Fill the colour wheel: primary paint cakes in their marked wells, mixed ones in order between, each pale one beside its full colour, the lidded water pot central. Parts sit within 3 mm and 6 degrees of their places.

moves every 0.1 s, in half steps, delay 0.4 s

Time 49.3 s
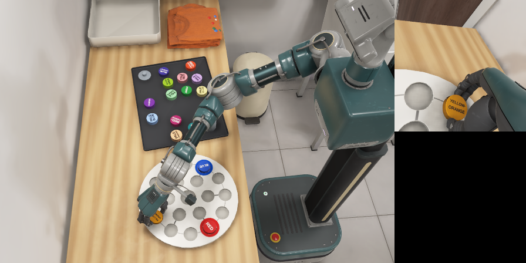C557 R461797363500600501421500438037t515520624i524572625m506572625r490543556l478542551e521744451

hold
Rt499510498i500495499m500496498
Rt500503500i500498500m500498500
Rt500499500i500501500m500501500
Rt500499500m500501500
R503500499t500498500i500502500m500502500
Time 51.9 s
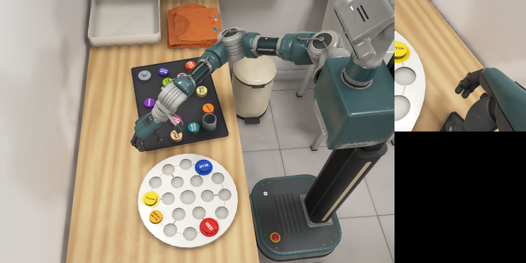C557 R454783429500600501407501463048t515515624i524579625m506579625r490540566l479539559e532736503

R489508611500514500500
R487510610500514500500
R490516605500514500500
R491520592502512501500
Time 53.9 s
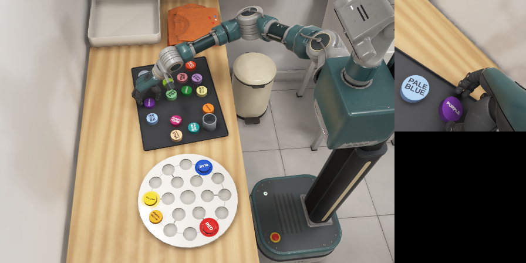C557 R448797482500600500401500484048t515515624i524579625m506579625r490540566l479539559e547733520

hold
hold
hold
R501496498
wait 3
R504498498500502500500t500503500i500497500m500497500
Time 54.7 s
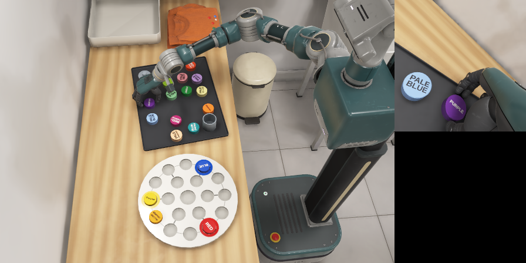C557 R448798482500600500401500484048t515515624i524579625m506579625r490540566l479539559e547734519

R504500498t500505500i500495500m500495500
Ri500495500m500495500
R501502498t500504500i500495500m500495500
R501502498t500499500i499500500m500495500
R501500498i499500500m500499500
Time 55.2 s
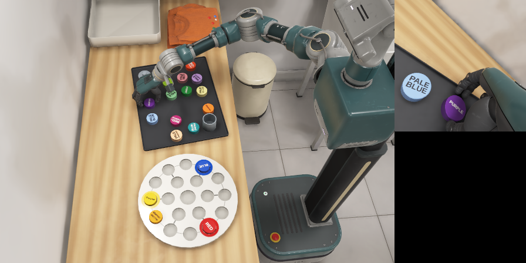C557 R448798482500600500401500485043t515517624i524576625m506576625r490540566l479539559e547734519

R504482498t500506499i500498499m500499499r500500499
R506462494500498500500t501513498i500494499m500497499r500500497l500500497
R519448474502494501500t501516497i500493499m500494498l501500497
R538452450502492501500t501514498i499493499r500500497
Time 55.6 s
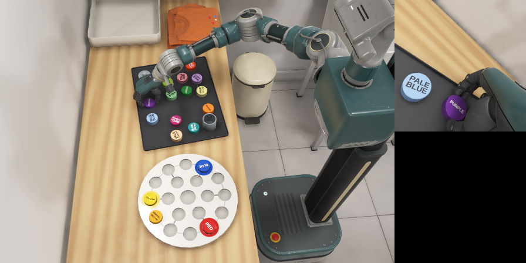C557 R447798482500600500401500485041t515517624i523574625m506572625r490540566l479539559e547734519

R554460425500488500500i499492499m500493498r500500497l501501498
R564468412498486499500l501500498
R569476404500484500500r500500497l500500498
R570482402500482500500l500500498
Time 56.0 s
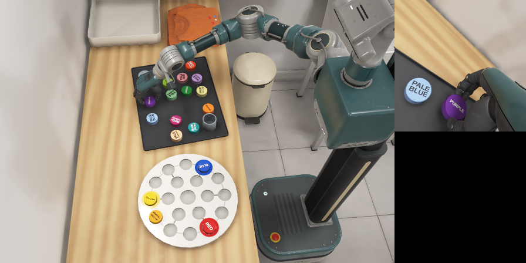C557 R451791478500600501402500482037t515520624i524573625m507573625r490540563l479539557e548731521

R571486400500482500500t501514497r500501497l500500498e494504494
R570488402499482497500
R570488402498484499500r500501498l500501498
R572492403500484500500
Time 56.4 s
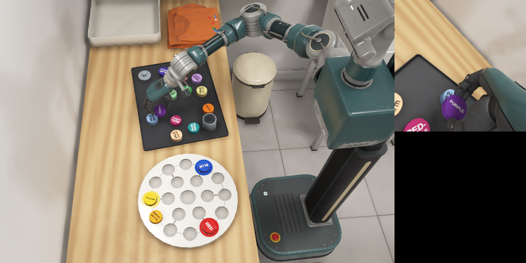C557 R464786460499600501404500472037t515520624i524573625m507572625r490540560l479540554e550732522

R573494401500484500500r499501499
R570494402501482498500
R570496402500482500500r499501499l500501499
R570498402500482500500e469524457
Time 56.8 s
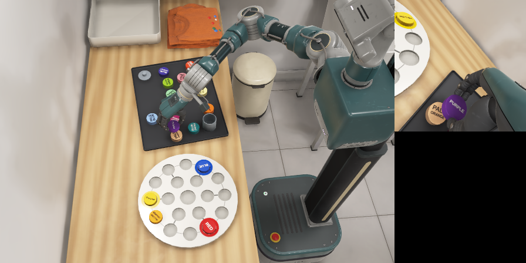C557 R477784441499600501408500461037t515520624i524573625m507572625r491541557l479541552e547734519

R572500403498484499500
R569500404500484500500
R571504405500484500500
R569506404500482500500
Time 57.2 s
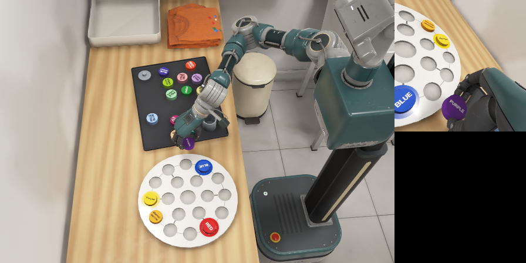C557 R491783421499600501413500450037t515520624i524573625m507572625r490542556l478542551e542740511

R572512403501482498500
R568516405500484500500e476532422
R559520417500486500500
R547522435500490500500
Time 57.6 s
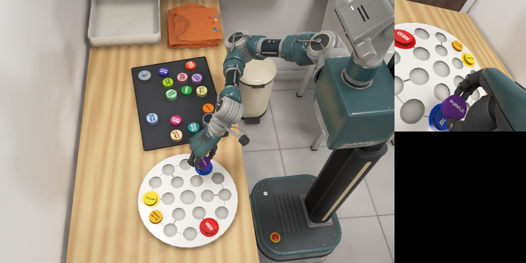C557 R505784402499600501420500440037t515520624i524573625m507572625r490542556l478542551e536747499

R530524460498494499500
R517520478498496499500
R507512492
hold
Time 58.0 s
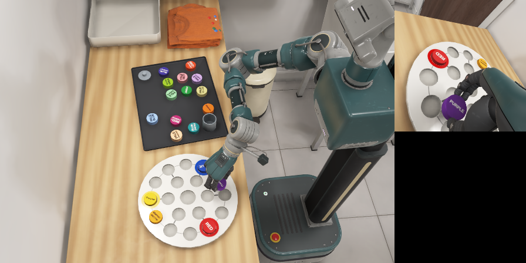C557 R516788385499600501426500433037t515520624i524573625m507572625r490542556l478542551e532753484

hold
Rt502514497i499492498r500501500
hold
hold
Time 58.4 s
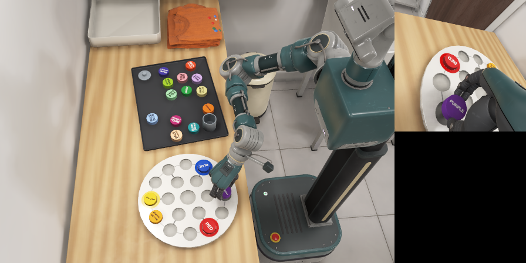C557 R519791383500600501427500431037t515520624i524573625m507572625r490542556l478542551e533755482

hold
R501502498
hold
R503500499502500501500
R503498499
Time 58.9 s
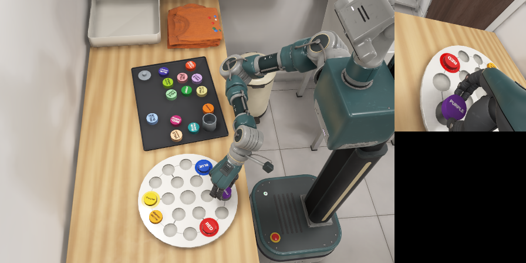C557 R519791383500600501427500431037t516520624i524573625m507572625r490543556l478542551e533755482

hold
R501500498
R503508499
R503522502
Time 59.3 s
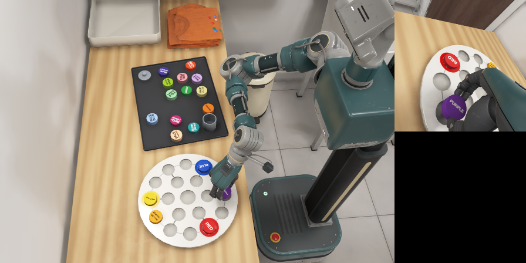C557 R519791383499600501427500431037t516520624i524573625m507572625r490543556l478542551e533755482

R503530502
R502528501
R503522499
R503518499
R501512498
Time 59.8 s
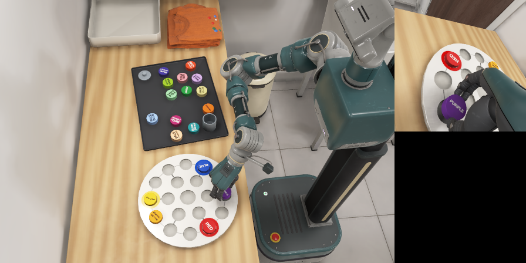C557 R519794383499600501427500431037t516520624i524573625m507572625r490543556l478542551e534757483

hold
hold
Rt501511498i499494499m500496499
R503502499500502500500t500504500i500498500m500499500
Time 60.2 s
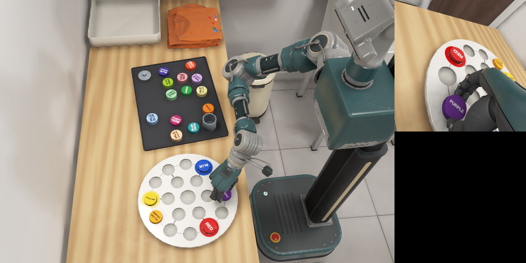C557 R519798383499600501427500431037t516520624i524573625m507572625r490543556l478542551e536758483

Rt500499500i500501500m500501500
R503502499t500499500i500501500m500501500
R503496499t500498500i500502500m500502500
R502488501t500497500i500502500m500502500
R501472503t500496500i500504500m500504500
R499456513t500497500m500504500r500499502l500499501e486476513
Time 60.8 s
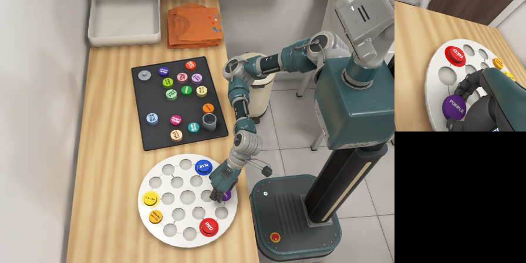C557 R519798383500600501427500432040t516519624i524574625m507573625r490543556l478542551e536758483

R495450541500506500500m500504500r500500504l501497503e491468539
R491454576500512500500i500501500r500498506l501498505
R488464601500516500500r500499503
R487474615502516501500r500500502l500500502
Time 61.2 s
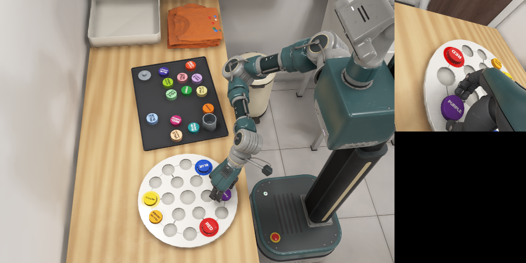C557 R519795384500600501427500432046t515515624i524577625m507576625r490543556l478542551e534756484

R485482618502518501500r500500502l500501503
R485486618502518501500e558444607
R486490617500518500500r500500502l500500502e566436602
R486492617500518500500r500500502l500500501e573428597
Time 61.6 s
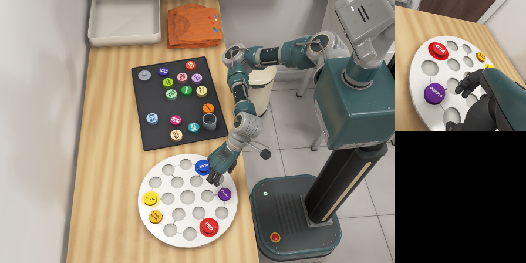C557 R516786400500600500421500438049t515514624i524579625m507579625r490541561l479539556e539749501

R485496618501518498500
R485498618501518498500r500499501l501500501
R485502618500520500500r500499501
R485506618502520501500
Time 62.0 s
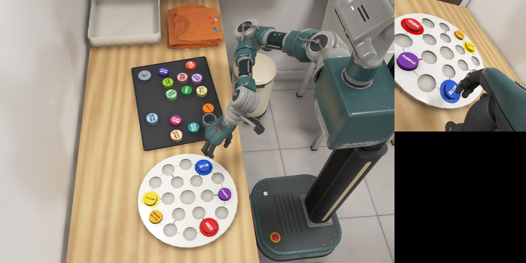C557 R513784424499600501414500449050t515514624i524579625m507579625r490541564l478540558e552737521

R485512618502518501500
R484516616500518500500
R486522600500516500500
R490526577500512500500
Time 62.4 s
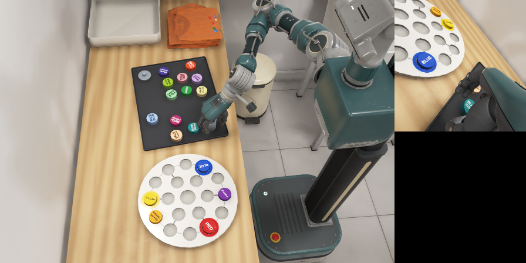C557 R510783448500600500408500461050t515514624i524579625m507579625r490541566l479540559e568722535

R495528545
R499524522500504500500
R500514507
hold
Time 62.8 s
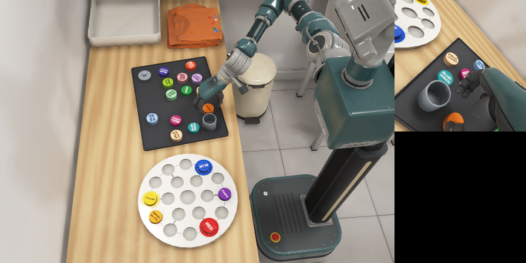C557 R507787471500600501404500471050t515514624i524579625m507579625r490540566l479540559e579710539

hold
hold
R504516498
R504532498
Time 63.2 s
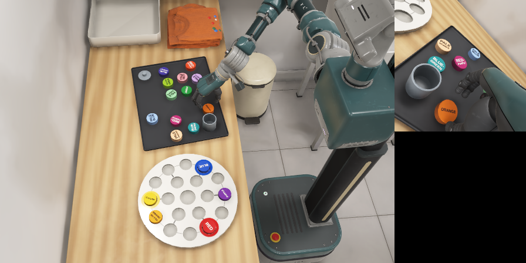C557 R506791476500600500403500474050t515514624i524579625m507579625r490540566l479540559e580710540

R504538498
R501528498
R501514498
R501504498
hold
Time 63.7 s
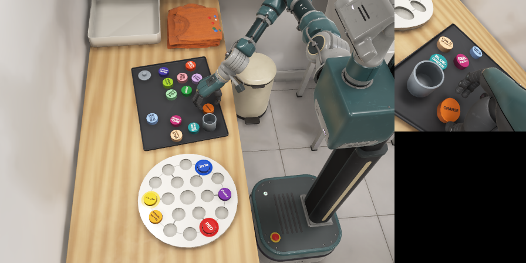C557 R506795476500600501403500474050t515514624i524579625m507579625r490540566l479540559e579712539

hold
Rt500503500i500497500m500497500
R501500498t500505500i500495500m500495500
R501502498m500495500
Rt499504500i500495500m500495500
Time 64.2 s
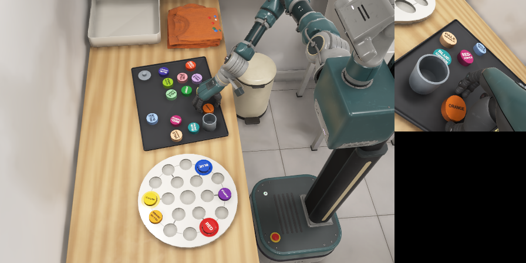C557 R506798475500600501403500474049t515514624i524579625m507579625r490540566l479540559e578713539

R504502498t499504500i500496500m500495500
R504500498t500499500i500501500m500495500
R504482498t501505500i499499500m500499500
R502462497t501510498i499496499m500497498r500500497l500500498
R498436487502498501500t501509499i499496500m500498499
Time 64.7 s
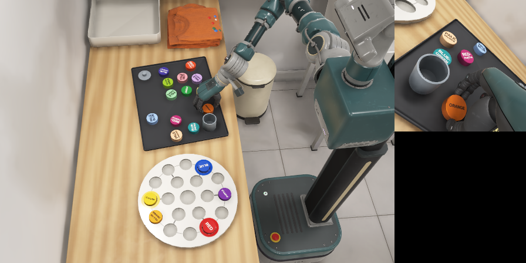C557 R506799475500600501404500474040t515518624i524573625m507573625r490540566l479540559e578714539

R494424474t500509499m499496499r500500497l501500497
R485422445500494500500t500510499i500495499r500500497
R480430419500492500500t500511498i500494498m500495498l501501498
R475444398500490500500t501512498i500493499m500494498r500500497l500500498e428556473
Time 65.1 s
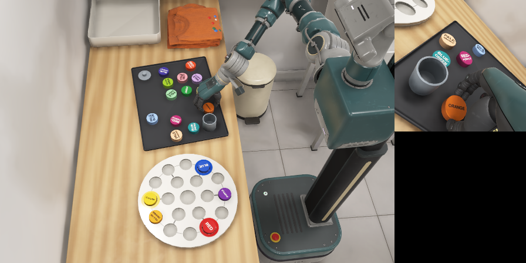C557 R506794475500600501403500474039t515519624i524573625m507573625r490540564l479540558e579711539

R472458392500490500500t501513497i499493499l500500498e412560461
R471472386500488500500r500501497l500500498
R472482385500488500500l500501498
R470488384500488500500t501508499i499495499m500496499r500501498l500501498
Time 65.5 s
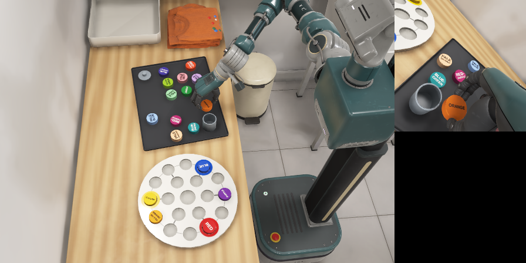C557 R503779463500600501405500470038t515520624i524573625m506572625r490540561l479540555e571717537

R470492384500490500500r500501498
R470496384500490500500l500501499
R470500384499488502500i500496499m500497499r499501499l500501499
R470504384499488502500e429526406
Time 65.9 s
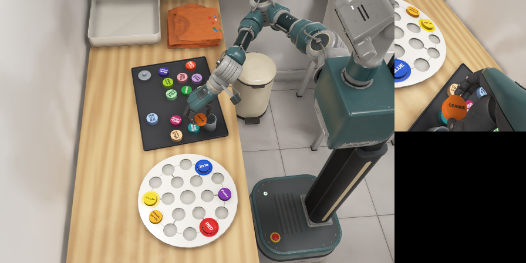C557 R497774441500600501407500462038t515520624i524573625m506572625r490541558l479541553e551730524

R472508385499488502500e437520404
R472510385499490502500t501510498i499495499m500496499r500501499e444516401
R472512385500490500500t501512498i499494499m500495499
R470516384500488500500t501513497i499493499r500501500
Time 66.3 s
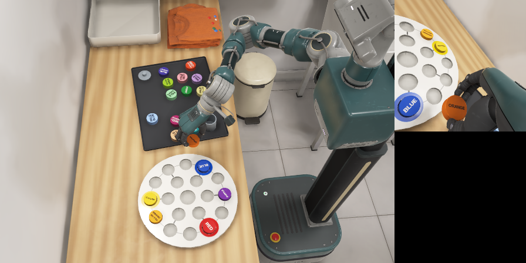C557 R490774417500600501411501455038t515519624i524573625m506572625r490542556l478542551e535738505

R469518385499488502500m500494499
R471522386499488502500t501514497i499492499m500493498
R471524386499490502500i499491499
R471530386499490502500e485500394
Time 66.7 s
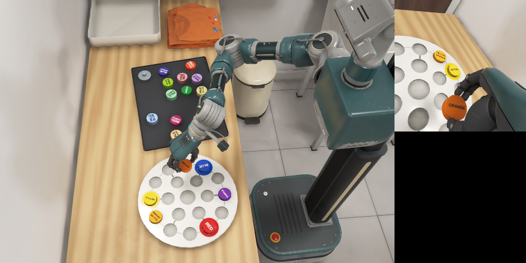C557 R484776394501600501414501448038t515520624i524573625m506572625r490543556l478542551e524741484

R472534392499490502500e491498396
R477536408499490502500e497498408
R482536427499492502500
R489532455
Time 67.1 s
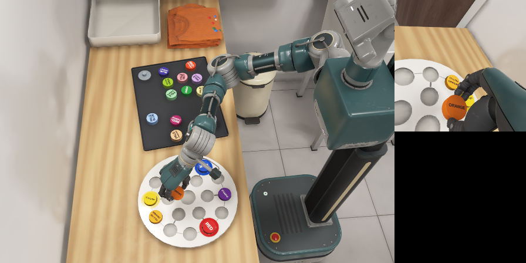C557 R478781371500600501419501442037t515520624i524573626m506572625r490543556l478542551e520742463

R495524476
R500514493
Rt500509499i499494499m500495499
hold
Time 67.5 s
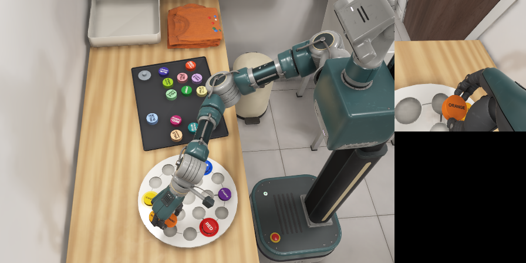C557 R473788354500600502423501436037t515520624i524573626m506572625r490543556l478542551e520742447

hold
R503512499
R503526499
R503532499
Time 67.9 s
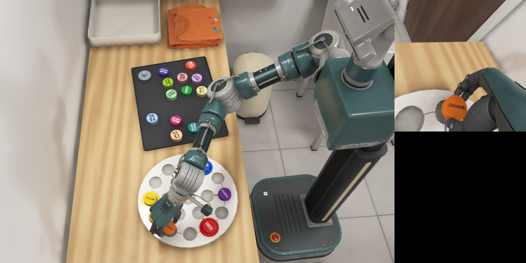C557 R473791352500600501423501436038t515520624i523573626m506572625r490543556l478542551e521743446

R502524501
R502518501
R502516501t501512498
Rt501514498
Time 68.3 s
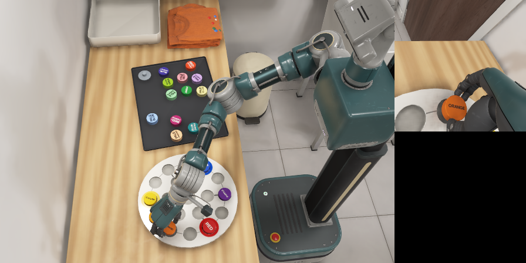C557 R473794352500600501423501436038t515519624i523573626m506572625r490543556l478542551e522745446

R500510500t501516497i500494499
Rm500496499
hold
Rt500516497
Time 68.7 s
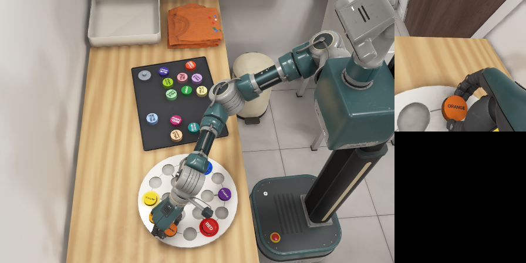C557 R473797352499600501423500436038t515518624i523572625m506571625r490543556l478542551e522746446

Rt500508499i499497500m500498500
Rt500501500i499500500m500500501
Rt500499500i500501500m500501500
Rt500499500i500502500m500502500
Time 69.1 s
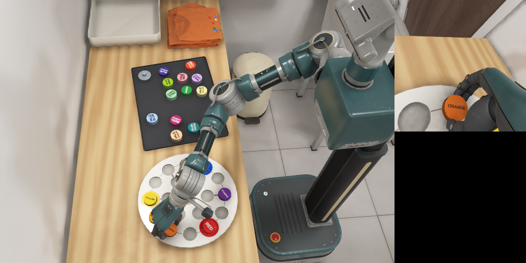C557 R473797352499600501423500436037t515518624i524571625m506570625r490543556l478542551e522746445

R500502500t500498500i500503500m500503500
R502496501t500498500i500504500m500503500
R501484503500500500500t500496500i500506500m500504500
R500466507
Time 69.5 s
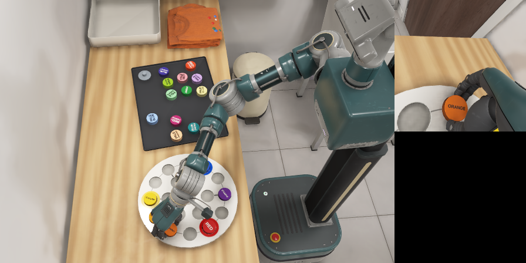C557 R473797352500600501423500436040t515516624i524572625m506571625r490543556l478542551e522746445

R500456528500504500500t500500499m500503500r500498503l501498502
R500458560500508500500t500502500m500502500r500499503l500499502e488486558
R497466590500512500500m500502500r500498506l501498506
R497472606500514500500r500500504l500500504
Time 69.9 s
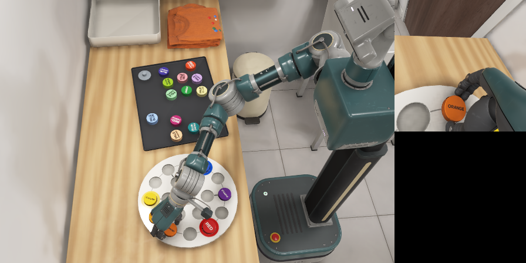C557 R473796352500600501423501437048t515513624i524577625m506575625r490543556l478542551e522745446

R498480612501516498500r500500503l500499502
R497484614501516498500r500500502l500500502
R497486614500514500500r500500502e516492597
R497490614500514500500r500500502e520488594
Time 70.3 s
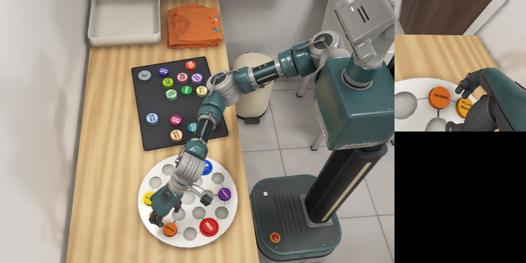C557 R472788365500600501419500441049t515514624i524579625m506578625r490541561l478540555e520744461

R496490611502516501500r500500502l501500501
R496492611501516498500
R496492611501516498500r500499501l500500501
R497494614501516498500r500499501l500499501
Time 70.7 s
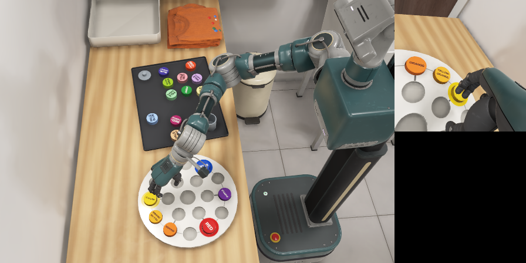C557 R471785388500600500413500450049t515515624i524579625m506579625r490541564l478540558e524743481

R497496614502516501500
R495496613502514501500e545474579
R496498611500514500500e546470573
R495496613500516500500
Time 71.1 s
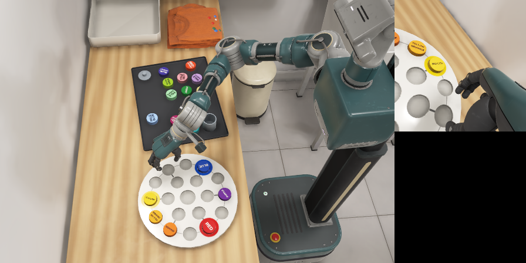C557 R470783411500600500408500460049t515515624i524579625m506579625r490541566l478540559e531741498

R498498612500516500500
R495498613502516501500
R495500613503516499500
R495502613500516500500
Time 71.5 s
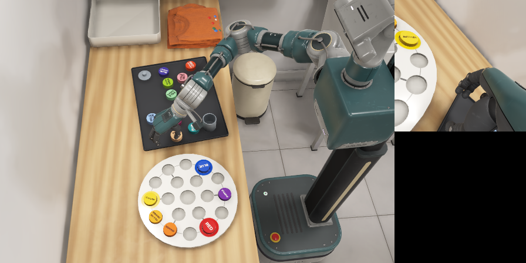C557 R469783434500600500405500470049t515515624i524579625m506579625r490540566l478539560e541736513

R498504612500516500500
R497502614500516500500
R496504611500516500500
R495506613500516500500
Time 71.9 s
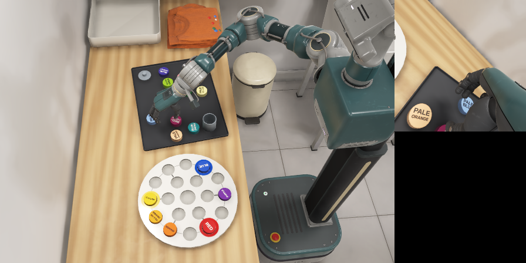C557 R468783457500600501402500481049t515515624i524579625m506579625r490540566l478539560e551730524

R496510611502514501500e534470524
R496512611502516501500e527470520
R497516602500514500500
R497520586500512500500
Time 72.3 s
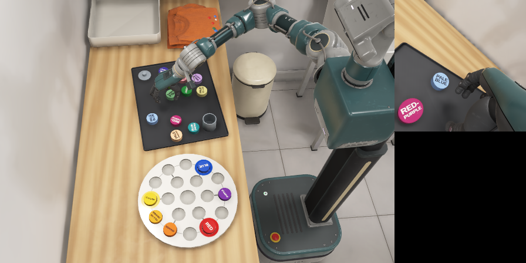C557 R467784480500600500400500492049t515515624i524579625m506579625r490540566l478539560e560725531

R499522562500508500500
R501520535502506501500
R501514514
hold
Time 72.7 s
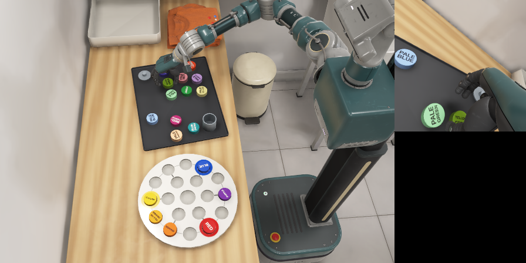C557 R465787502500600500400500502049t515515624i524579625m506579625r490540566l478539560e566720534

hold
hold
R503498499
hold
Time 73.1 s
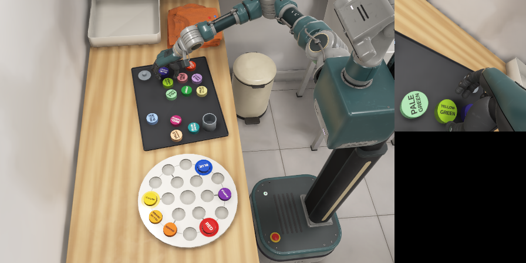C557 R465791509500600500400500505049t515515624i524579625m506579625r490540566l478539560e566721534

R503508499
R504526498
R505536496
R502532497
R502520497
R502510497
